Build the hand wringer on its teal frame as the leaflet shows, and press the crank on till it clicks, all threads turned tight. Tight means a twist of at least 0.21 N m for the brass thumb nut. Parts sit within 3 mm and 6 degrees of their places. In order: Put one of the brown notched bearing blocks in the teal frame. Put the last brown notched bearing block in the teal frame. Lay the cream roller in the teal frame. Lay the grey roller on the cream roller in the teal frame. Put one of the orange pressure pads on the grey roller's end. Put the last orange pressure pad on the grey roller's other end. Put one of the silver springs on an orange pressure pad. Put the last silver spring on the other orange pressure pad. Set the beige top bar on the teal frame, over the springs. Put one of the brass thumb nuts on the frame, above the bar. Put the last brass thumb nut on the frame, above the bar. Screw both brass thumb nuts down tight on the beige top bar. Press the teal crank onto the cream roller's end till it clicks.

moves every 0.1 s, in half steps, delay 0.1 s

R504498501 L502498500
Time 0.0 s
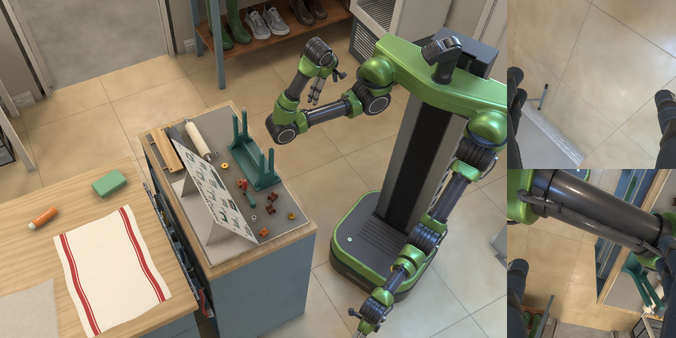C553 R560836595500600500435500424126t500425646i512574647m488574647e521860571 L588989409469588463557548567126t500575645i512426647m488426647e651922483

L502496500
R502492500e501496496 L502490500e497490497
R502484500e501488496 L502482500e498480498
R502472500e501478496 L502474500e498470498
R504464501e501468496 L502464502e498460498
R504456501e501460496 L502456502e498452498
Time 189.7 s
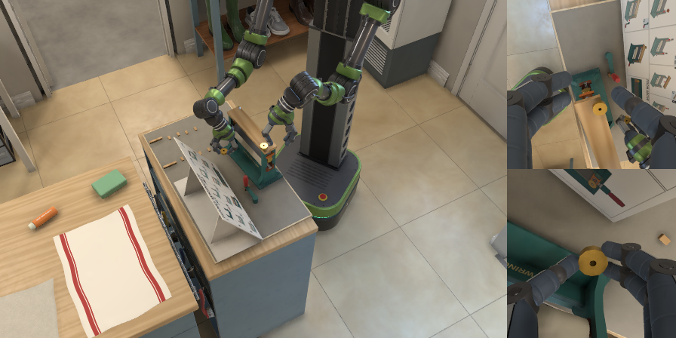C553 R463903582495600502407495536020t500481645i512518647m488517646e493846661 L516844539495599487403492478040t500529645i512472647m488472647e578843604

R507356542500564500500
R514360548500566500500
R526368559500568500500
R540380570500570500500
R558404582500570500500
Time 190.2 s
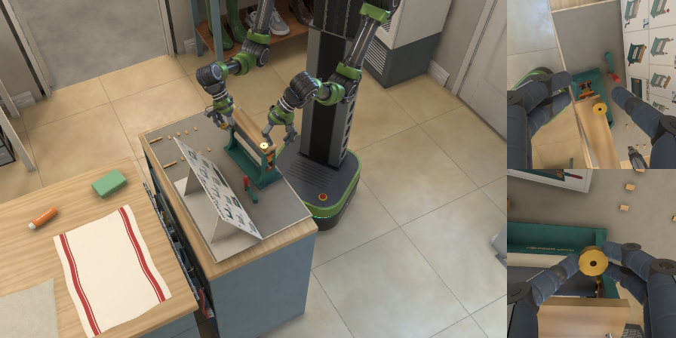C553 R465874591496600503433495574020t500481645i512518647m488517646e496851669 L516844539495599487403492478040t500529645i512472647m488472647e578843604

R571426587500570500500
R572454583500562498500
R565472571500552498500
R543488548500534498500
hold
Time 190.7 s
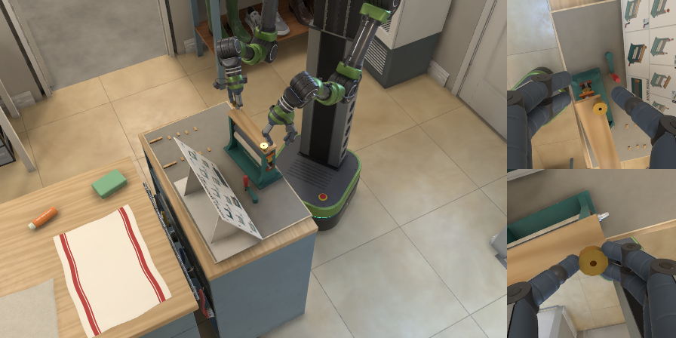C553 R478862607498600504471495596020t500481645i512518647m488517646e506857682 L516844539495599487403492478040t500529645i512472647m488472647e578843604

hold
hold
hold
hold
hold
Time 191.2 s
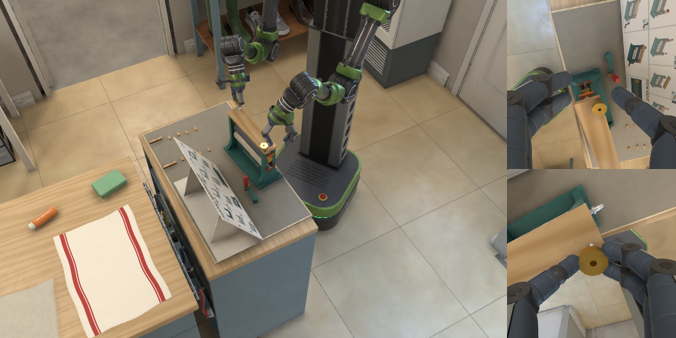C553 R479862609499600505476495597020t500481645i512518647m488517646e508858684 L516844539495599487403492478040t500529645i512472647m488472647e578842604

R503498503
R503498503
hold
hold
R503506503
R503514503502498502500
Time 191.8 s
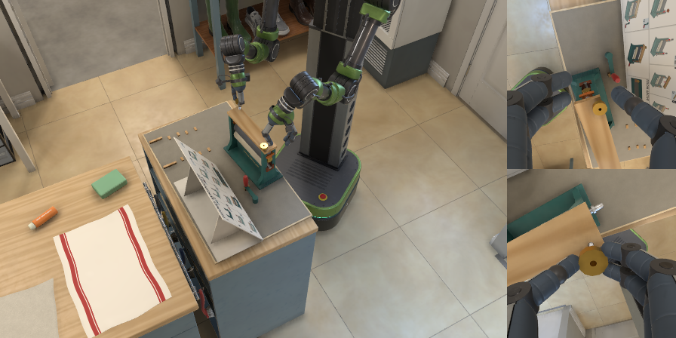C553 R479862609499600505475495597020t500481645i512518647m488517646e508858685 L516844539495599487403492478040t500529645i512472647m488472647e578842604

R503524503
R503528503
R502524502500500502500
R502518502
R502510502
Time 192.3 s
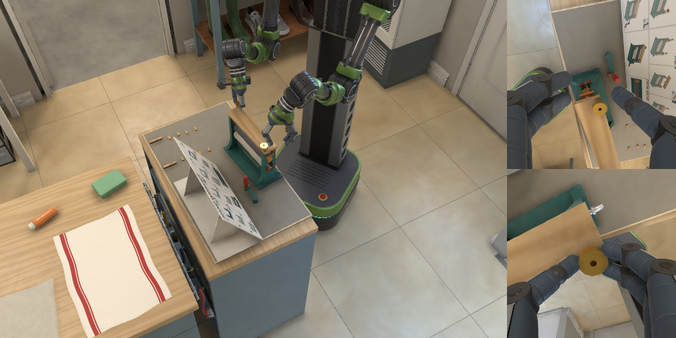C553 R480866609498600505475494597020t500481645i512518647m488517646e509858687 L516844539495599487403492478040t500529645i512472647m488472647e578842604

hold
hold
hold
hold
R502502502
R502506502t500514495i500486495
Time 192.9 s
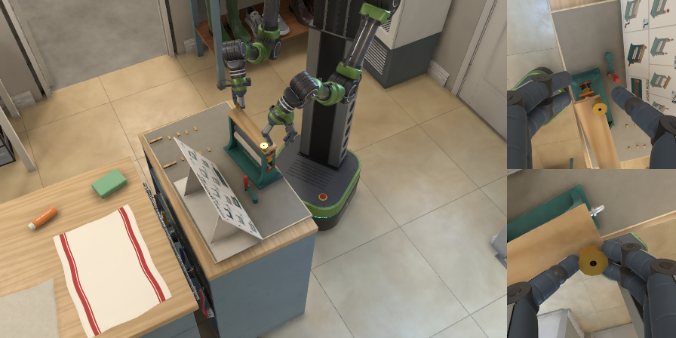C553 R480868609497600505475494597020t500481645i512518647m488517646e510859688 L516844539495599487403492478040t500529645i512472647m488472647e578842604

R502508502
R502508502t500510497i500490496m500491497
Rt500504499i500496499m500497499
R502502502t500499500i500501500m500501500
Rt500498500i500502500m500503500
Rt500497500i500503500m500504500
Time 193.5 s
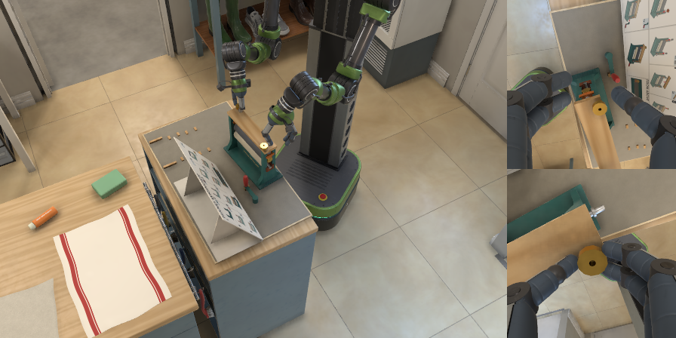C553 R479869609497600505475494597023t500479645i512519647m488518646e510859689 L516844539495599487403492478040t500529645i512472647m488472647e578842604

Rt500497500i500504500m500505500
Rt500494500i500507500m500507500
Rt500496500
Rt500497500
hold
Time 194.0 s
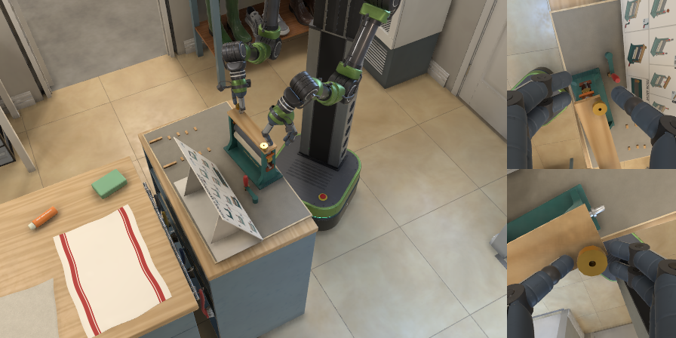C553 R479870609497600505475494597036t500473645i512526647m488526646e510859689 L516844539495599487403492478040t500529645i512472647m488472647e578842604

R502496500
R502482500
R502466500498500502500t500499500i500501500m500502500
R502446502495500503500
R502432502491500504500
R502430502489500506500
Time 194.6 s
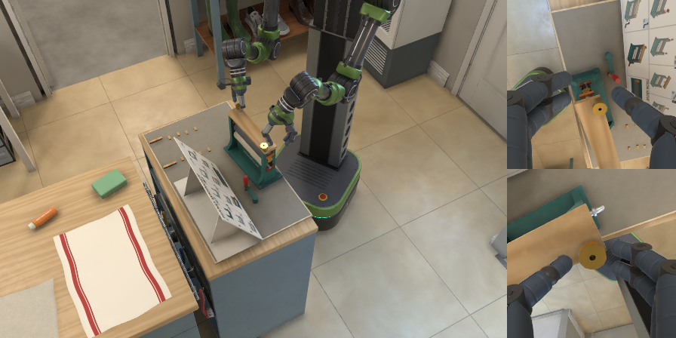C553 R479865609496600504475495597039t500472645i512528647m488528646e509859687 L516844539495599487403492478040t500529645i512472647m488472647e578842604

R500436500487500505500
R500456500491500504500
hold
R502490502498500502500
hold
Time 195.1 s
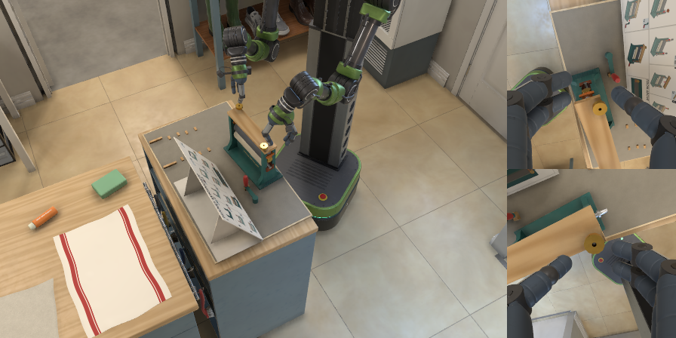C553 R479854609493600497475501597040t500471645i512528647m488528646e507858684 L516844539495599487403492478040t500529645i512472647m488472647e578842604

hold
hold
B497498497
B489491488
B478481474
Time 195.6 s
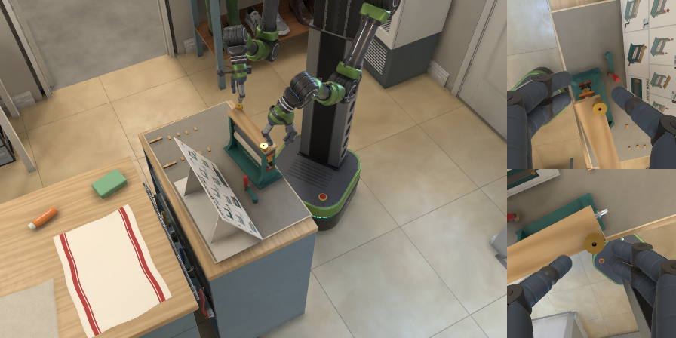C553 R479854609493600496475502597040t500471645i512528647m488528646e508858685 L515844539495599487403492478040t500529645i512472647m488472647e578842604

B467473462
B458467454
B453464449
B453463447
B457466450
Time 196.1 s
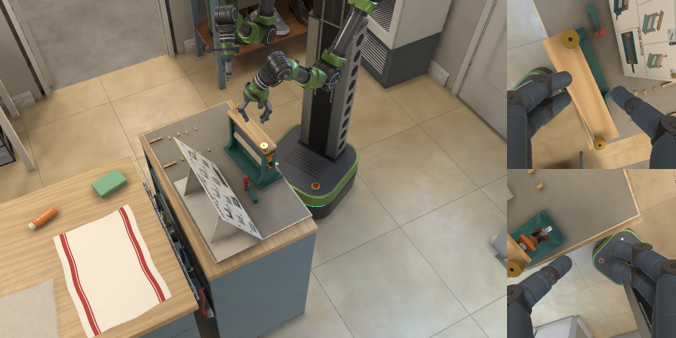C553 R466854647493600497489502599040t500471645i512528647m488528646e505858718 L492843573493599488401492492040t500529645i512472647m488472647e563843628

B464471458
B473478469
B484487481
hold
hold
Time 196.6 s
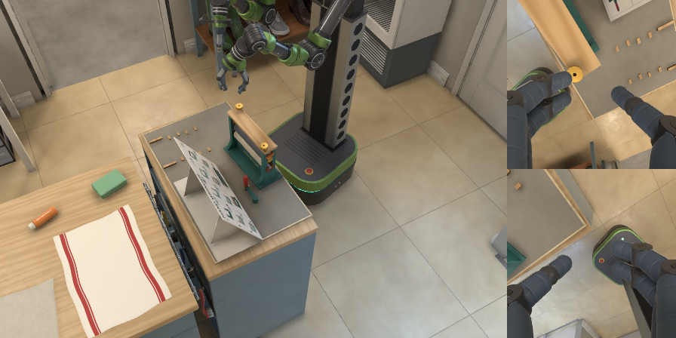C553 R458854686492600498503502600040t500471645i512528647m488528646e506858749 L474843608491599489400492506040t500529645i512472647m488472647e552842652

hold
hold
R502498509
hold
hold
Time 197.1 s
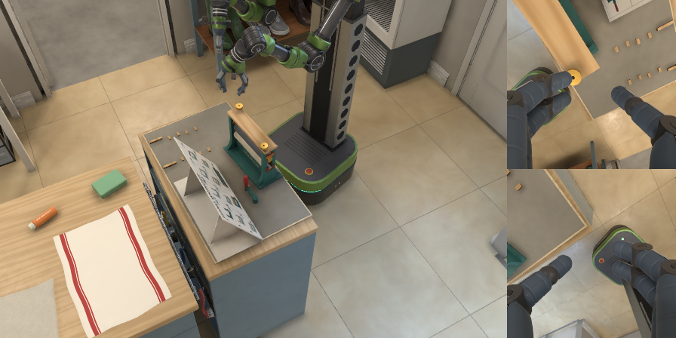C553 R458854684492600499503502600040t500471645i512528647m488528646e506858749 L474844606491599489400492506040t500529645i512472647m488472647e552843652

hold
hold
hold
hold
hold
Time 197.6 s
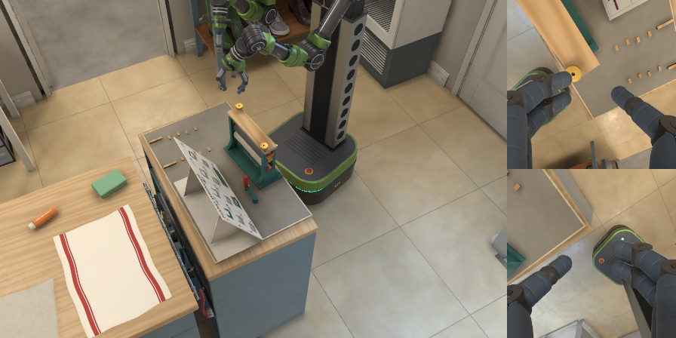C553 R458854685492600499503502600040t500471645i512528647m488528646e506858749 L473844607491599489400492506040t500529645i512472647m488472647e552842652

hold
R509500477500488500500t500501500i500499500m500499500 L514504481502492500500t500498500i500502500m500501500
R515504448500472498500t500506499i500495499m500496499 L529512453502482498500t500493498i500506499m500505499
R526506409502456498500t500503500i500497500m500498500 L546524420507468497500t500496499i500503499m500503499
R533508384502444498500t500508498i500493498m500494499 L559530398507460497500t500501500i500499500m500501500
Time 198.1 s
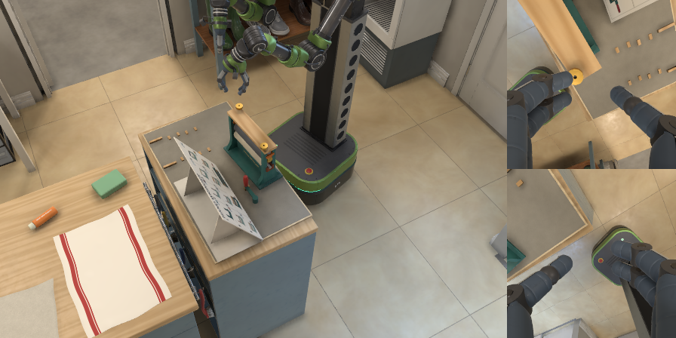C553 R459854682492600498497502600037t500473645i512527647m488527646e505857747 L475844605492599489400492502036t500527645i512474647m488473646e553843651

R539508367502436498500t500497501i500501501m500500501 L568534384509454498500m500498500
R542508362503430497500i500502501m500501501 L571536378509452498500m500498501
R542508362503428497500t500495501 L573536379509450498500
R542508362501428496500i500502500 L573538381507450497500
R542510362501428496500 L572540383507450497500
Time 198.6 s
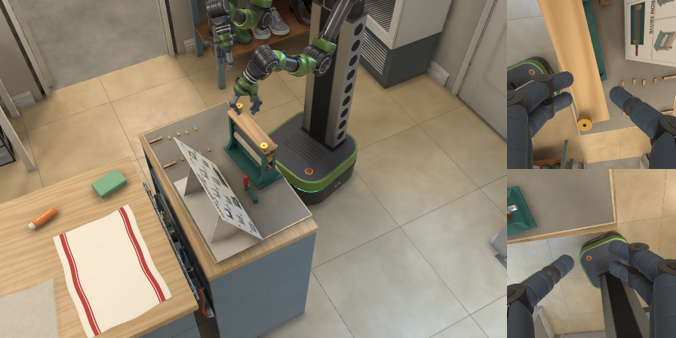C553 R466856655495600499454499589035t500473645i512525647m488526647e499851731 L488852582496600494405495471037t500527645i512474647m488473647e558842643

R542510364501428496500 L569542386507450497500
R541512366501428496500 L560540400507454497500
R540512372500428498500 L550534421505462497500
R537512383500430498500 L531520451502476498500
R534512401500434498500 L517508479
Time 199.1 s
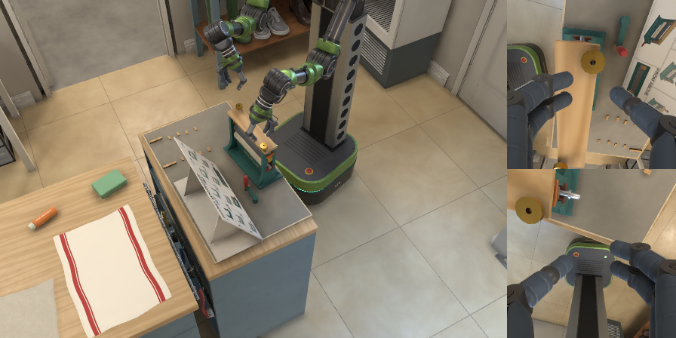C553 R474859627498600499416499555037t500472645i512527647m488526647e495837709 L501860559499600500420499440037t500527645i512474647m488473647e562838635

R529510424501444496500
R522508445500456498500
R513506470500474498500
R507502487
hold
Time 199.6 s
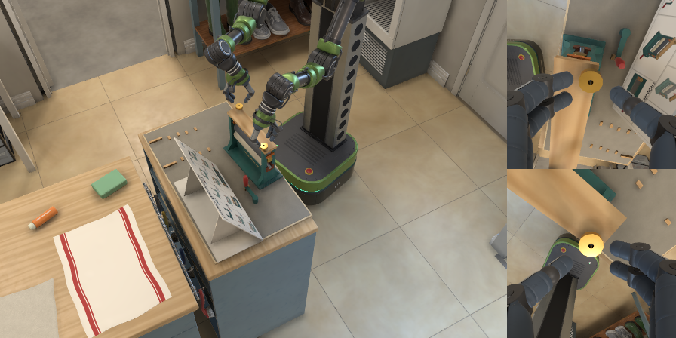C553 R480861610500600500402500520037t500472645i512527647m488526647e494820694 L503862556500600500423500436037t500527645i512474647m488473647e562838634

hold
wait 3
R499498506 L499498504
hold
hold
R499498506
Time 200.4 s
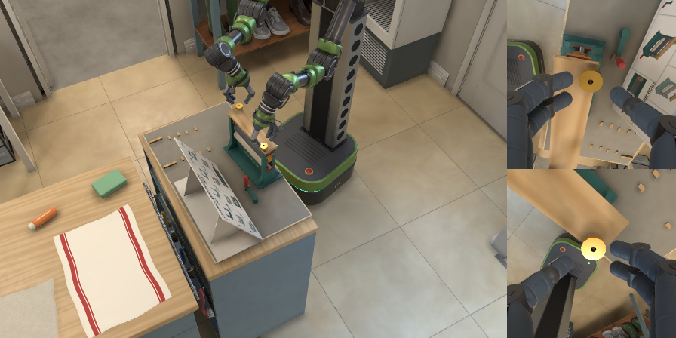C553 R480862610500600500402500519037t500472645i512527647m488526647e494820693 L503862556500600500423500436037t500527645i512474647m488473647e562838634

hold
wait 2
R499514504500498500500t500501500 L499508504m500501500
R500528502t500503500i500497500m500498500 L499518504t500497501i500503500m500503500
R500540502t500505499i500496499m500496499 L499528504t500496499i500503499m500504499
R502540502t500502500i500497500m500498500 L499532504t500498500i500503500m500502500
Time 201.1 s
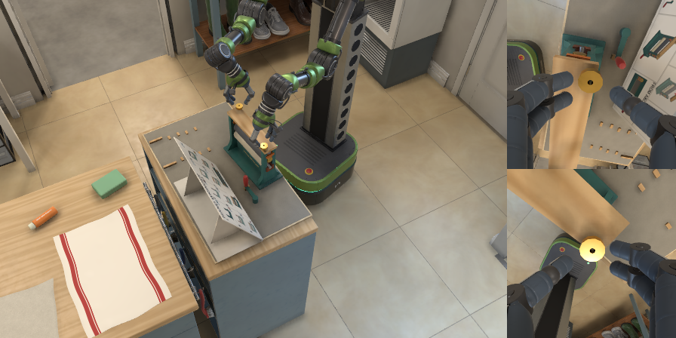C553 R480864610500600500402500518035t500473645i512526647m488526647e494820693 L503863556500600500423500436036t500527645i512474647m488474647e563838634

R501528504t500506499i500495499m500495499 L501530504t500494498i500505499m500505499
Rt500502500i500498500m500497500 L501526504t500498500i500502500m500503500
R501502504498504502500m500499500 L501516504500504500500t500497501i500504501m500504501
R501498504498516502500t500504499i500496499m500496499 L499506504500516500500t500500501i500501500m500501500
R499498504500556502500t500502501i500498501m500498501 L499500504500556498500t500493498i500506498m500506498
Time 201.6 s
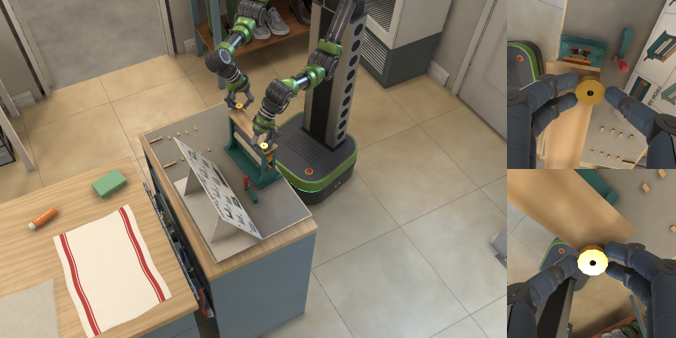C553 R480869609500600500402500518026t500478645i512521646m488521646e494820694 L503869556500600500423500437026t500522645i512479646m488479647e564840636

R500500502500600500500t500504499i500497499m500497499 L499498504500600498500t500486494i500510496m500510496
R500498502500634500500t500510496i500493497m500492497 L501498504500634500500t500486494m500510496
R499498504498648500500t500516493i500489496m500489496 L501496504500650502500t500485494i500509497m500510496
R499496504498654500500t500517493i500489496m500489496 L501496506500654502500i500509497m500511496
R499496504496646499500t500512496i500492498m500492498 L501494506502648502500t500489496i500507498m500508498
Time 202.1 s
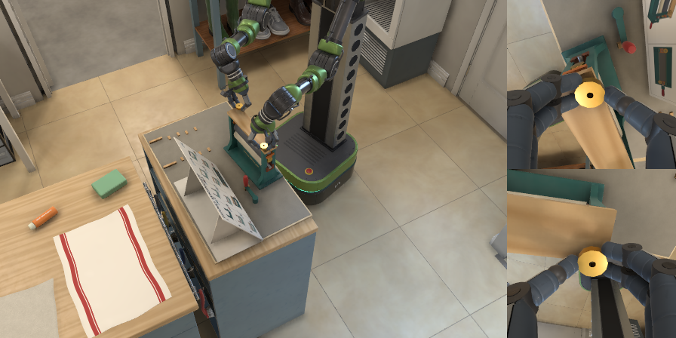C553 R479869609499600501434499575020t500481644i512518645m488517645e498832702 L503870556502600500400502498020t500520644i512482645m488482645e563835629

R500496502496604501500t500504499i500498499m500498499 L501494506502606502500t500496499i500502500m500503500
R500496502498548502500t500499500i500501500m500501500 L501494504502550502500t500501500i500499500m500499500
R501496504500474502500t500498500i500502500m500503500 L501496504502474502500t500502500i500498500m500499500
R501496504500414500500t500498500 L502496502500414500500
R501498504500376500500i500501500m500501500 L502498502500376500500
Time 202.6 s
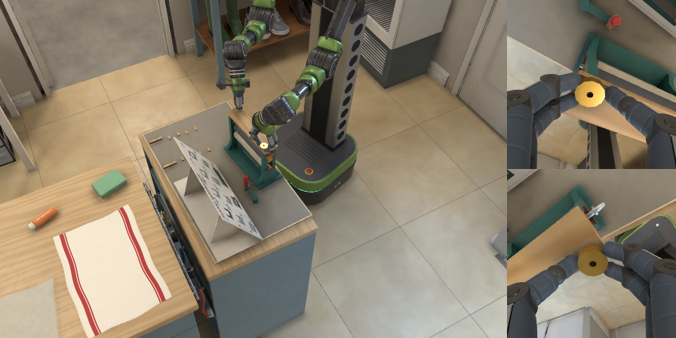C553 R479869609500600500488500599023t500479645i512520646m488519646e503837706 L503869556500600499417501556024t500522644i512481645m488480646e560826621

R501498504498358498500 L500498502500358500500
R501498504498352498500 L499498504500352502500
R501496504498356498500t500498501i500498501m500499501 L500496502500358502500t500503501i500501501m500501500
R503496503498392498500t500503499i500499500m500499500 L500496502497394503500t500498500i500501500m500502500
R503496503498442498500t500510497i500494498m500493498 L498496502498444502500t500491497i500506498m500507498
